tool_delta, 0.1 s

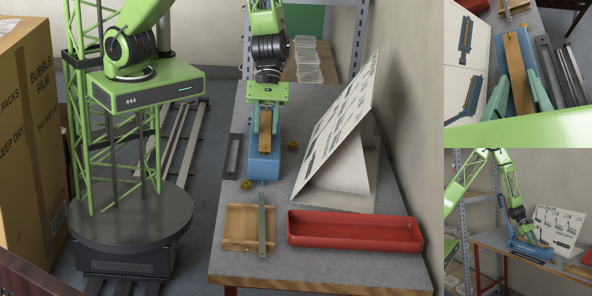R 130 683 1391, -6 77 -64, -100 0 9, 36. Base. Camera 757, 1 46 89, 100 -2 0

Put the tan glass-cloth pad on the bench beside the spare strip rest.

R501500499500500500485 B500500500
